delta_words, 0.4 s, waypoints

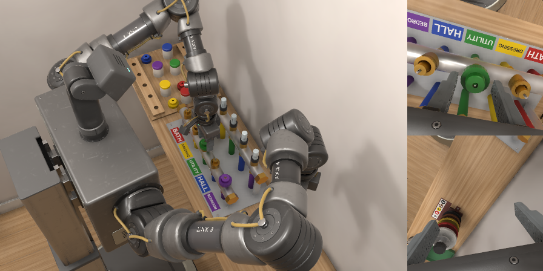R 206 1035 564, 0 100 0, 34 0 94, 110. L -6 1289 911, 0 100 1, -44 0 90, 49. Base. Camera 1422, -1 81 59, 100 1 0

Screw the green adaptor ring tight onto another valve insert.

R right 0 L down 3 near 1 ccw 43 B500500500
